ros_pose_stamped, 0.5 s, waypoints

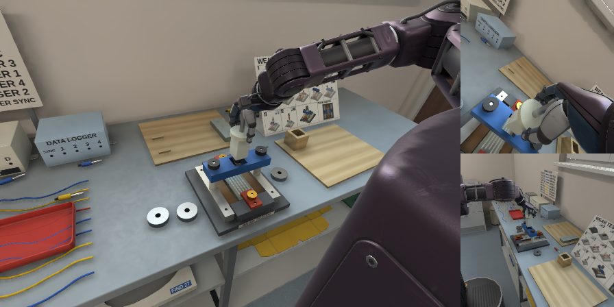R 496 -113 207, 1 -1 -100, 100 3 1, 48, tips 12 9 105, 21 70 105, 5 69 105, -8 34 49, -18 33 44. Base. Camera 82 148 514, 69 -39 -61, -44 -90 7
pose: {position: {x: 0.4960, y: -0.1131, z: 0.2068}, orientation: {x: 0.695, y: 0.719, z: 0.000, w: 0.005}}
gripper: {position: 0.0478}
thumb: {thumb_x: 0.0123, thumb_y: 0.0088, thumb_z: 0.1046}
index: {index_x: 0.0213, index_y: 0.0696, index_z: 0.1053}
middle: {middle_x: 0.0051, middle_y: 0.0688, middle_z: 0.1050}
ring: {ring_x: -0.0081, ring_y: 0.0337, ring_z: 0.0493}
little: {little_x: -0.0177, little_y: 0.0328, little_z: 0.0442}
base: {forward: 0.0000, left: 0.0000, turn_left: 0.000}

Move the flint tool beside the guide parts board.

pose: {position: {x: 0.5261, y: -0.1948, z: 0.2317}, orientation: {x: 0.695, y: 0.719, z: -0.001, w: 0.001}}
gripper: {position: 0.0328}
thumb: {thumb_x: 0.0165, thumb_y: 0.0500, thumb_z: 0.0905}
index: {index_x: 0.0184, index_y: 0.0464, index_z: 0.1005}
middle: {middle_x: 0.0048, middle_y: 0.0467, middle_z: 0.0980}
ring: {ring_x: -0.0081, ring_y: 0.0347, ring_z: 0.0475}
little: {little_x: -0.0177, little_y: 0.0338, little_z: 0.0434}
base: {forward: 0.0000, left: 0.0001, turn_left: 0.000}
